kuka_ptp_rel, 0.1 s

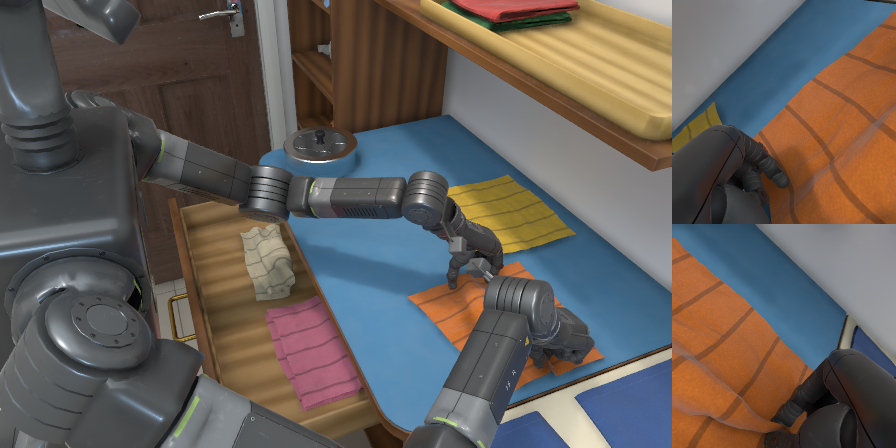R joints 56 27 -50 80 32 -66 33, 632 -162 777, 3 0 -100, 99 13 3, 0, tips 15 37 125, 17 51 126, 7 45 62, -10 43 56, -22 41 51. L joints 55 9 -48 74 19 -72 36, 628 38 775, 2 -1 -100, -99 14 -2, 40, tips 15 -3 124, 15 -73 125, 6 -43 74, -10 -40 66, -21 -39 60. Torso joints 236. Base. Camera 158 -565 1470, 25 75 -61, 94 -33 -3

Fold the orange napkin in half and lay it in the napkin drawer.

R: PTP_REL {A1 -0.01, A2 0.02, A3 0.00, A4 0.07, A5 -0.02, A6 -0.03, A7 0.03}
L: PTP_REL {A1 0.04, A2 0.03, A3 0.04, A4 -0.11, A5 0.06, A6 0.09, A7 -0.09}
L: GRIP(24.0)
L: SET_index({index_x 1.1, index_y 3.4, index_z 0.1})
